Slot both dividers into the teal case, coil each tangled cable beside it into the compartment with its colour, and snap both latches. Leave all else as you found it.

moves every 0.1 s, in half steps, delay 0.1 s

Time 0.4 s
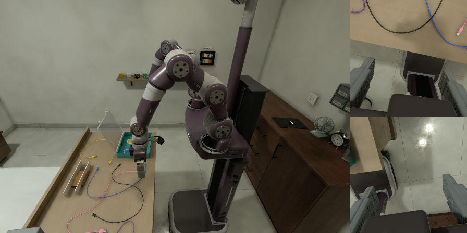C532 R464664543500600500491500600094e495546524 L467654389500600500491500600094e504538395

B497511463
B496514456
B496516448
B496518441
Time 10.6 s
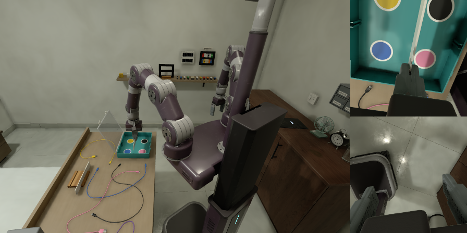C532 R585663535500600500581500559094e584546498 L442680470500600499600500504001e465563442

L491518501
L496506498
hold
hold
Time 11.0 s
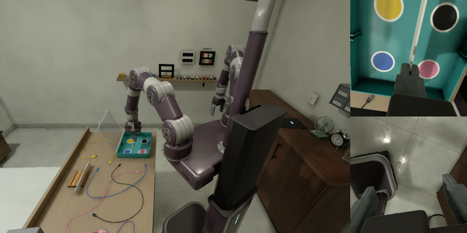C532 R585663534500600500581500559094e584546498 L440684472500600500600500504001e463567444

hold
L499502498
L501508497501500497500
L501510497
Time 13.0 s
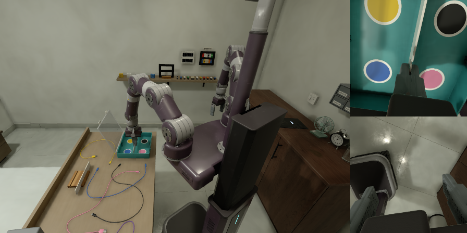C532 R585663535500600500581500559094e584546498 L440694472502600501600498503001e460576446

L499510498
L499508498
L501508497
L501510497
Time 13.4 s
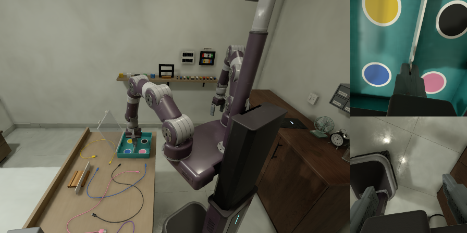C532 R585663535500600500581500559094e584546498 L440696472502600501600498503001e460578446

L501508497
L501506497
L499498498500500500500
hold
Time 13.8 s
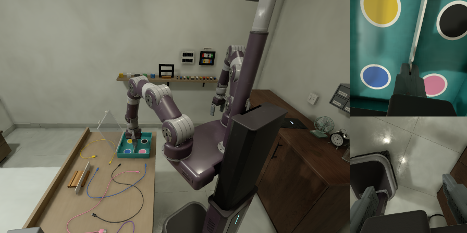C532 R585663534500600500581500559094e584546498 L440697472501600502600499503001e460578446

hold
hold
hold
hold
L501500497498500501525
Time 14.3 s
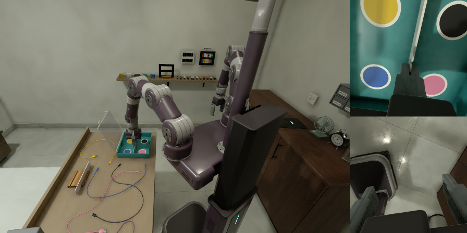C532 R585663535500600500581500559094e584546498 L440697472501600502600498503001e460578446

hold
L502498499
hold
L501498497
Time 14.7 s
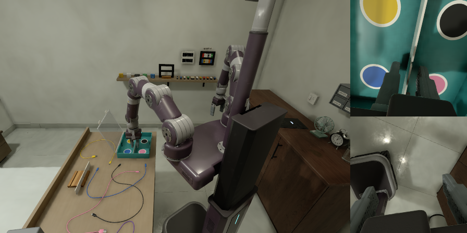C532 R585663535500600500581500559094e584546498 L440697472501600501600499503026e460578446

L501482497
L501458497498500501500
L499434491
L500416479498500501500
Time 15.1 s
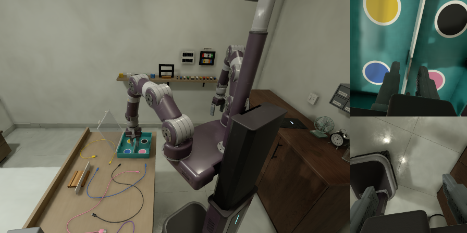C532 R585663535500600500581500559094e584546498 L440691472501600500600499503026e462571444

L495426452498502501500
L492456419497504499500
L492478398
L490482392500502500500
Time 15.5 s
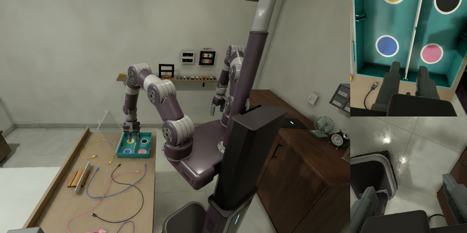C532 R585663535500600500581500559094e584546498 L439679462500600499600500501026e462560437

L487484394500500500500
L482486394497498499500
L468490401497494499500
L448496410498490501500
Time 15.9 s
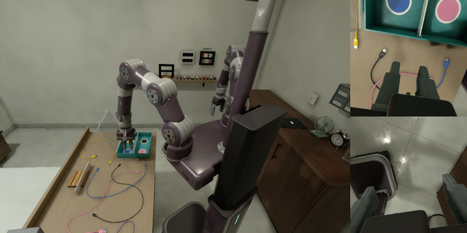C532 R585663534500600500581500559094e584546498 L436675437500600500600500502026e456553421

L430500423498490501500
L417506437498492501500
L408508445498494501500
L406508450498496501500
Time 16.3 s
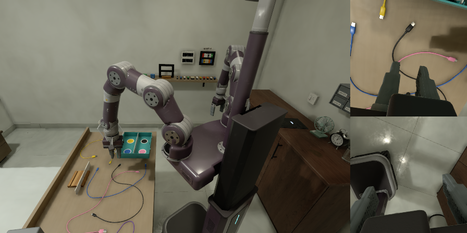C532 R585663534500600500581500559094e584546498 L422675422500600500600500508026e450555412

L406510450
L406510450
L405508449
L406508450
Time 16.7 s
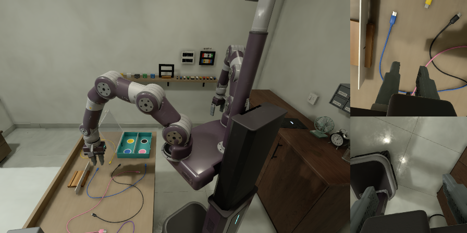C532 R584663534500600500581500559094e584546498 L402677412501600499600499510026e440563404

L420518459501502502500
L440532468501504502500
L465540479
L486540492
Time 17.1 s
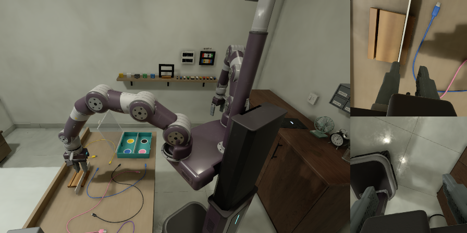C532 R584663534500600500581500559094e584546498 L385682402501600500600499508026e433574398

L499530498
hold
L502502499
L502500499
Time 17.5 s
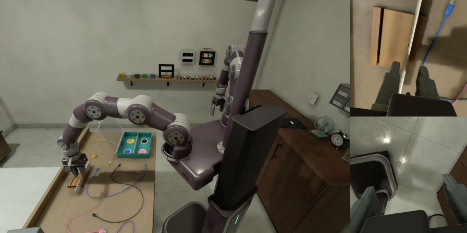C532 R584663534500600500581500559094e584546498 L383688402500600499600500508026e431580397

hold
L500506500
L497516502
L497524502
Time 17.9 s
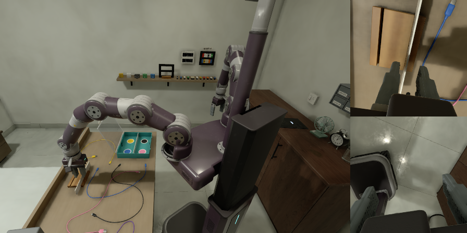C532 R584663534500600500581500559094e584546498 L383689402500600499600500508026e431581397

L498526501
L502526499
L502524499
L502516499
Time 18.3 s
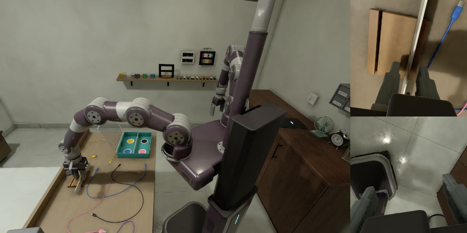C532 R584663534500600500581500559094e584546498 L382695402500600499600500508026e430587398

hold
hold
L502496499501500502474
hold
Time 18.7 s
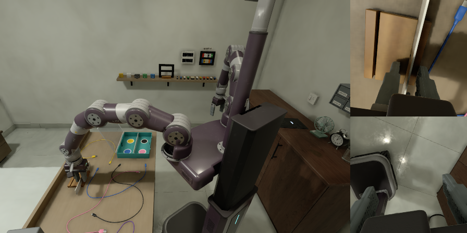C532 R584663534500600500581500559094e584546498 L382697402500600499600500508026e429589398

L502498499500500500500
hold
hold
hold
L502478499
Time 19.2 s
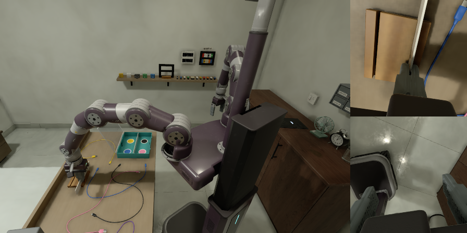C532 R584663534500600500581500559094e584546498 L382697402500600500600500508001e429588397

L503454501
L503440501502500499500
L507434500502502499500
L532434507500514500500
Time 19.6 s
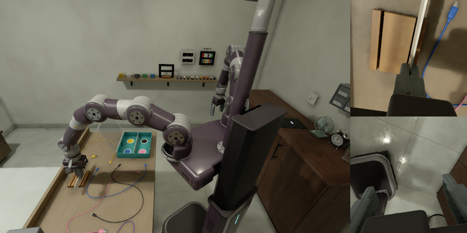C532 R584663534500600500581500559094e584546498 L383689402500600500600500508001e431582397

L563442517500530500500
L589462525500544500500
L606482526499554498500
L611490528501558497500
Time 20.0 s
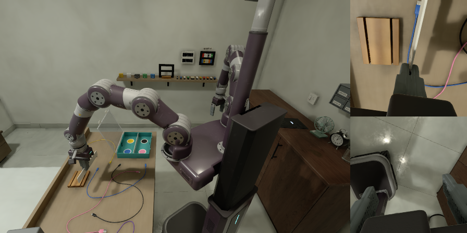C532 R584663534500600500581500559094e584546498 L394678406499600500599501487001e438566400

L612492530501558497500
L609492529499560498500
L609492532500564500500
L603494542502566499500
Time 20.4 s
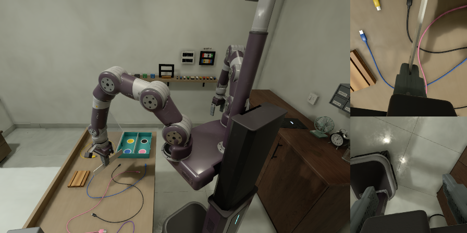C532 R584663534500600500581500559094e584546498 L418676413500600500584500446001e447556405

L593496557501568497500
L570500577501566497500
L548502595501560497500
L524506604502548499500
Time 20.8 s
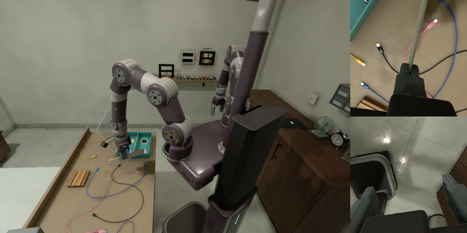C532 R585663534500600500581500559094e584546498 L438675429500600500543500410001e458552420

L503508609502536499500
L495508610502528499500
L491508612502526499500
L489508613502522499500
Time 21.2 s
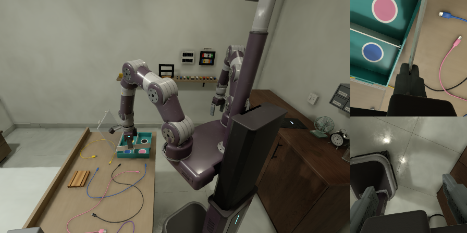C532 R585663535500600500580500559094e584546498 L439677449500600499520499402001e461556430

L489510608503518501500
L489512592503514501500
L489516569502510499500
L488524539
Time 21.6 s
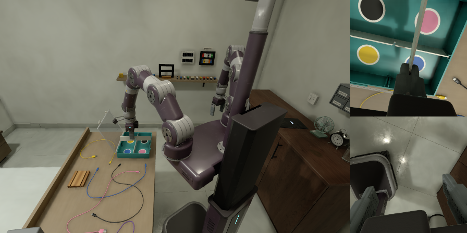C532 R585663535500600500581500559094e584546498 L436679474500600499505499400001e462567443

L487528514
L491518501
hold
hold
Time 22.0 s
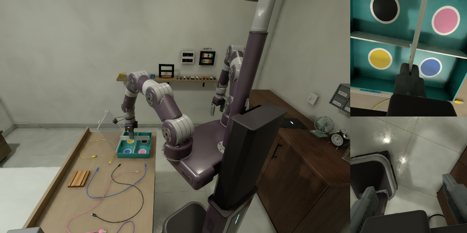C532 R585663535500600500581500559094e584546498 L434684477500600499504499400001e461572445

L502500499503500501500
hold
L499498498
hold
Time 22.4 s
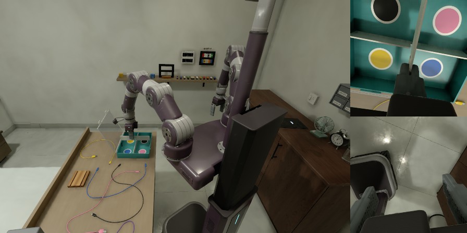C532 R585663535500600500581500559094e584546498 L434684478500600500504500400001e461572445

hold
hold
L500498496
hold
hold
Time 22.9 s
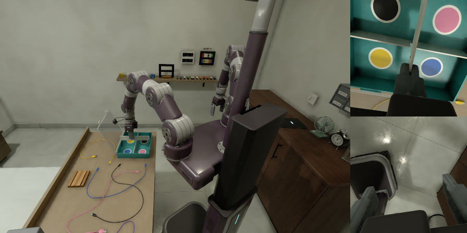C532 R585663535500600500581500559094e584546498 L433684477500600500504500400001e461571444

hold
L502502499
L502506499
L503508498
L503508498501500502500
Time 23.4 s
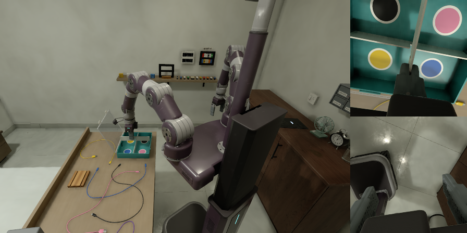C532 R585663535500600500581500559094e584546498 L434685477500600500504500400001e461572445

L503508498
L503508498
L501508497
L499508498500502500500
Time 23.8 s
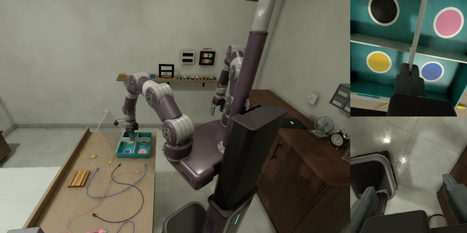C532 R585663535500600500581500559094e584546498 L434688477499600501504501400001e461574445

L501510497
L501510497
L501508497
L501508497
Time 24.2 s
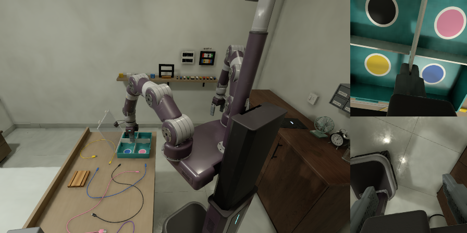C532 R585663535500600500581500559094e584546498 L434690477499600500503500400001e460575446

L501510497
L499510498
L499508498
L499508498
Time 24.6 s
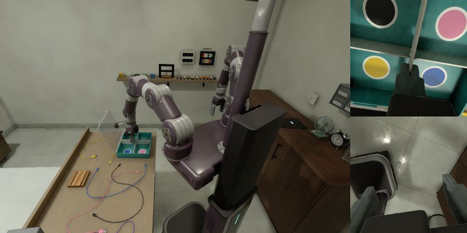C532 R585663535500600500581500559094e584546498 L434692477500600500503500400001e460577446

L502508499
L502510499
L501510497
L501508497
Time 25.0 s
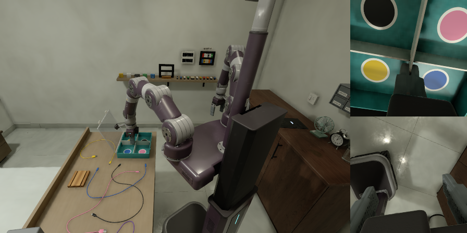C532 R585663535500600500581500559094e584546498 L434695477499600500503500400001e460579447

L501508497
L499510498
L499510498
L501508497
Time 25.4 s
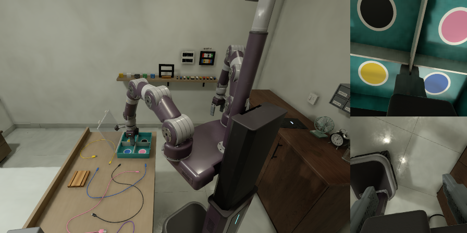C532 R585663535500600500581500559094e584546498 L434697477499600500503500400001e459582447

L501506497
L501498497
hold
hold
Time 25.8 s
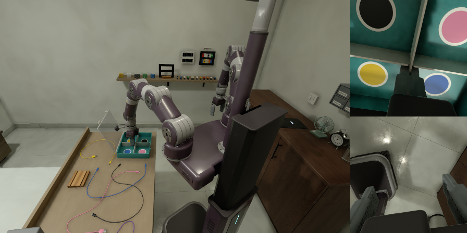C532 R585663535500600500581500559094e584546498 L434697477500600500503500400001e459582447

hold
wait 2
L499498498500500500523
hold
hold
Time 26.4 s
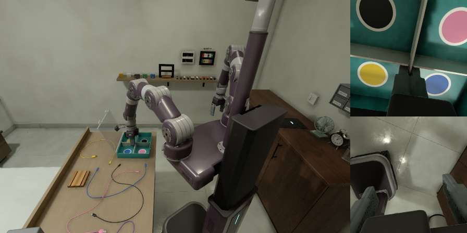C532 R585663535500600500581500559094e584546498 L434697477499600500503500400019e459582447

hold
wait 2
R501496497
R501490497e498492501 L501490497e500492500
R501478497e499482503 L501478497e500480500
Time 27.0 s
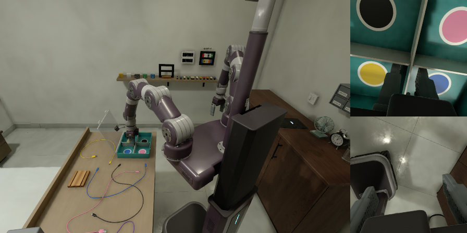C532 R585663534500600500581500559094e584546498 L434697477500600500503500400024e459582447

R499468498e499470503 L502468499e500470500
R499458498e498462501 L502458499e500462500
R501450497e498456497 L501450497e502454499
R501446497e500452496 L501448497e501452497
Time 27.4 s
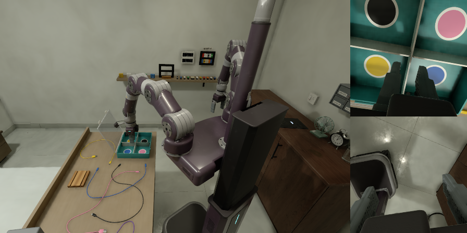C532 R585654535500600500581500559094e584537497 L434688477499600500503500400024e460572447

R501452497e500458500 L499454498e500458500
R501458497e499460503 L499458498e498460501
R499456498e498458501 L501456497e500458500
R499454498e500458500 L499454498e500456500
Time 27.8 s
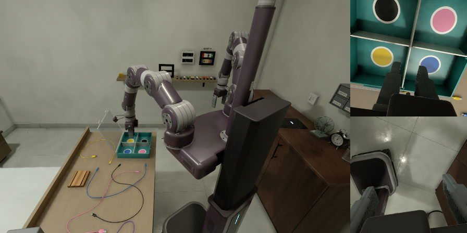C532 R585645534500600500581500559094e584530497 L434679477499600500503500400024e460565447

R501454497e500458500 L499454498e500458500
R501460497e499462503 L501460497e500462500
R501460497e499462503 L501460497e500462500
R501458497e499462503 L501460497e500462500
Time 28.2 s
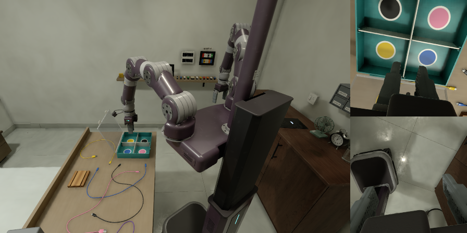C532 R585636534500600500581500559094e584520497 L434670477499600500503500400024e460556447

R501458497e499460503 L500458500e500460500
R501458497e499460503 L501458497e500460500
R501458497e499460503 L501456497e500460500
R501458497e498462501 L501458497e498460501
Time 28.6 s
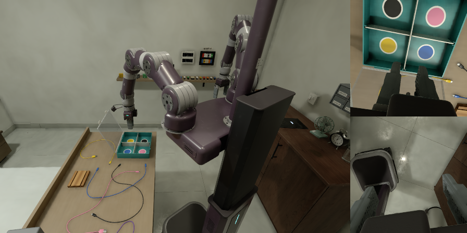C532 R585627535500600500581500559094e584511497 L434661477499600500503500400024e460547447

R499456498e498460501 L499458498e498460501
R499460498e499462503 L501462497e498464501
R501470497e500470507 L501472497e498472501
R501482497e500480507 L501482497e498484501
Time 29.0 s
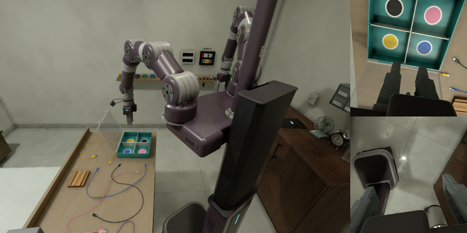C532 R585618535500600500581500559094e584502497 L434652477499600500503500400024e459538447

L501492497
hold
hold
hold
